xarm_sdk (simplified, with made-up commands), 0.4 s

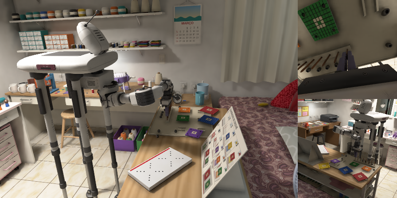R 580 192 70, 0 0 -100, 0 -100 0, 5. Base. Camera 923 -1232 723, -30 89 -34, 95 30 -5
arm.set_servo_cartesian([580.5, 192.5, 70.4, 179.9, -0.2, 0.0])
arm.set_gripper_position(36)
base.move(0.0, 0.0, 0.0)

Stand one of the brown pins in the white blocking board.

arm.set_servo_cartesian([585.3, 172.8, 102.6, 179.9, -0.3, -1.3])
arm.set_gripper_position(2)
base.move(0.0, -0.1, 0.0)
